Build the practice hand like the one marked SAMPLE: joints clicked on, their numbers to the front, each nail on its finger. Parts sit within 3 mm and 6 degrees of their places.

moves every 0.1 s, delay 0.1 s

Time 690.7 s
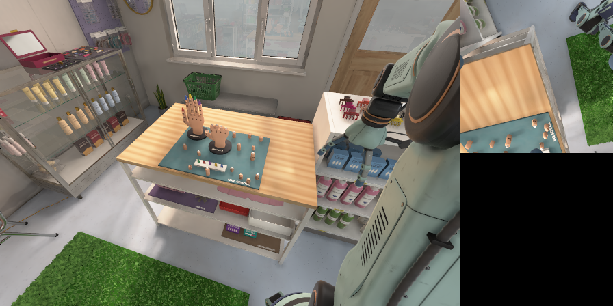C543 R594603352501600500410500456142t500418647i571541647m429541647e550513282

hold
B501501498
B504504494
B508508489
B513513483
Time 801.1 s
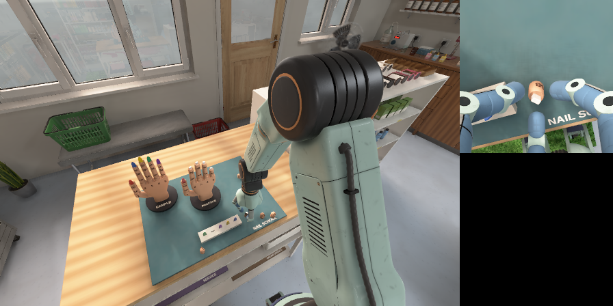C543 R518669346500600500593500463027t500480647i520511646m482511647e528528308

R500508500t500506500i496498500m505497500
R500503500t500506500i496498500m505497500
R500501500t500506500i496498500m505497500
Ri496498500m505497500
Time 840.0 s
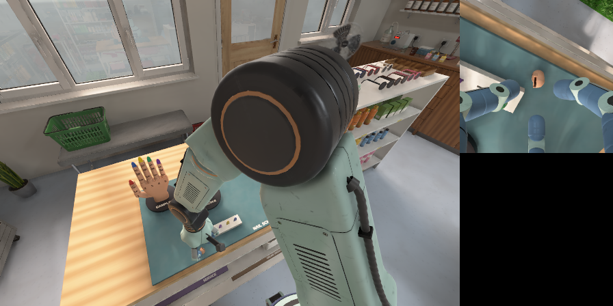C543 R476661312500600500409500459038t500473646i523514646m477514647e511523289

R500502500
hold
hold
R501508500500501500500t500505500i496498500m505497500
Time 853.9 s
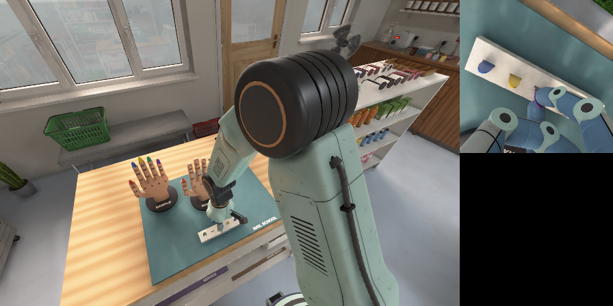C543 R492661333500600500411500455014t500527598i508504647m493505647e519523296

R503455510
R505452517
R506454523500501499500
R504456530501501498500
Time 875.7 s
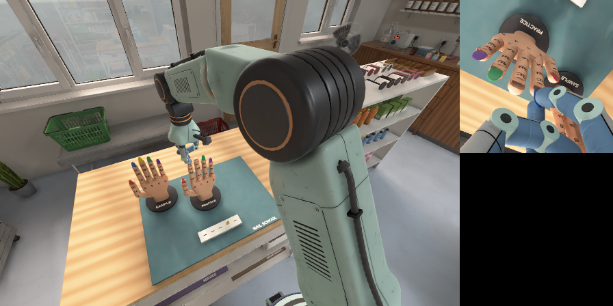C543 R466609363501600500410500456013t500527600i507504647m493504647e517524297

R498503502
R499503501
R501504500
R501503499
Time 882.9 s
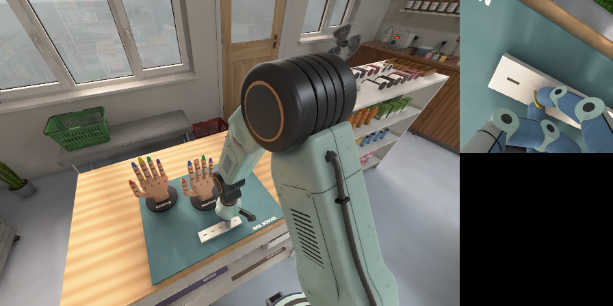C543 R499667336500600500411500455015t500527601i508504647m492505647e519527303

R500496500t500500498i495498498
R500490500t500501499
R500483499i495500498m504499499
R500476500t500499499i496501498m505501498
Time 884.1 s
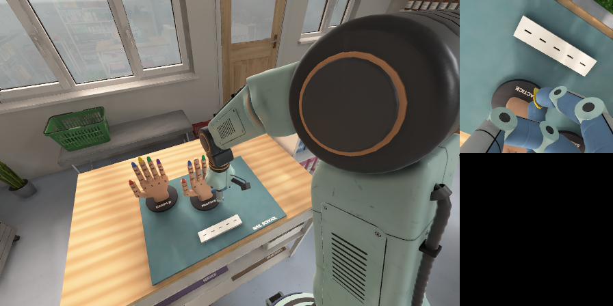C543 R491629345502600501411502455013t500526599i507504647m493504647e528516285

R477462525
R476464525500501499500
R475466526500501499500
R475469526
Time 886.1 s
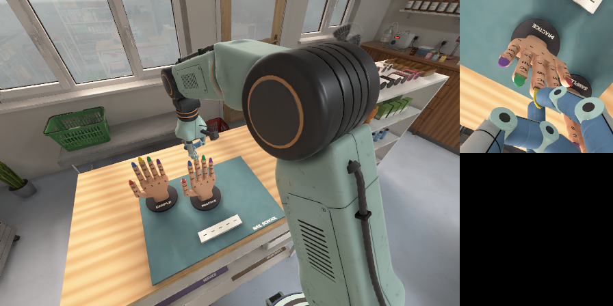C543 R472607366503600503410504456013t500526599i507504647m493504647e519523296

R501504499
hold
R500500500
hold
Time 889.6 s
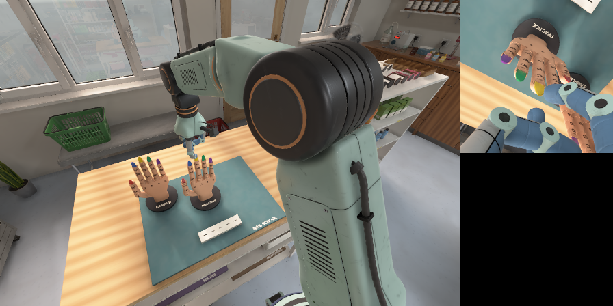C543 R472603366503600503410504456023t500522614i516509646m484509646e520522294

R496485478500507501500t500433522i530517500m470517500
R494487468499513501500t500444507i533519500m467519500
R493490459499519501500t500454501i534519500m466520500
R492494453499523501500t500471500i526515499m474515499
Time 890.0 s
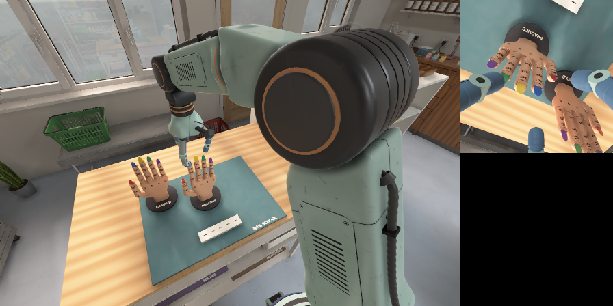C543 R470597355502600502405502469101t500441648i551529648m449529648e523517286

R492497452498523501500t500484499
R492499455498521501500t500494499
R493502461499516501500
R494505469499509501500
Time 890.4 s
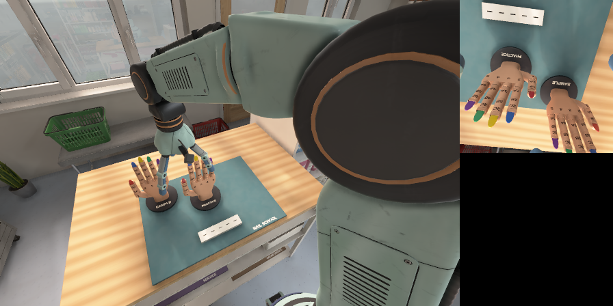C543 R466596335501600501400501501142t500418647i571541647m429541647e529513277

R496508480499504500500
R498509490499501500500
hold
hold
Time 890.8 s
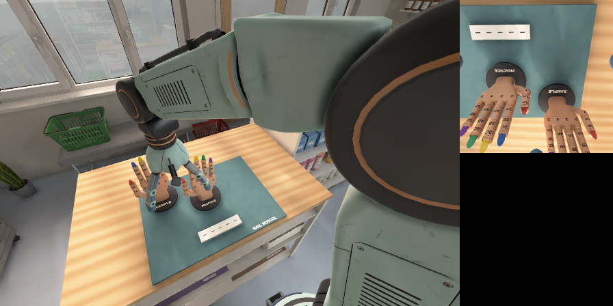C543 R465599327500600500400500507142t500418646i571541646m429541647e530512275

hold
hold
hold
hold
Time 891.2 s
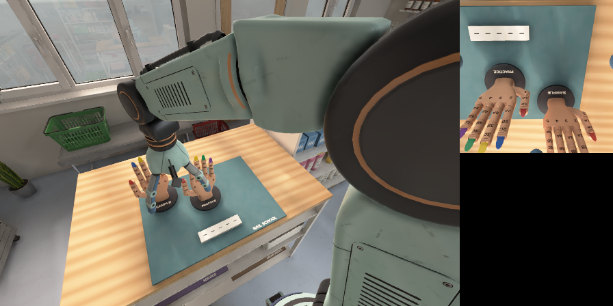C543 R465599327500600500400500507142t500418646i571541646m429541647e530512275

hold
hold
hold
hold
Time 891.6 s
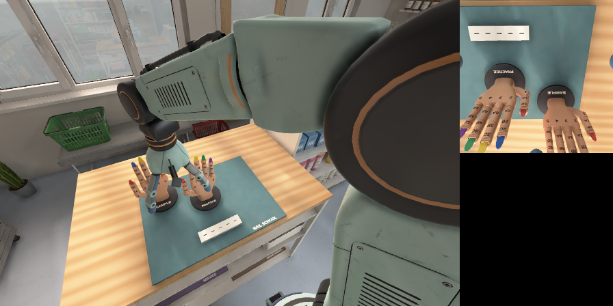C543 R465599328500600500400500507142t500418646i571541646m429541647e530512275

done
